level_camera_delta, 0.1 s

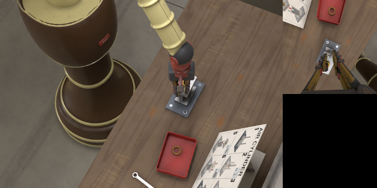R 29 1628 793, 0 100 -1, -100 0 4, 21. Camera 1767, -7 90 43, 100 8 0

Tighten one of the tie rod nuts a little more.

R501491500
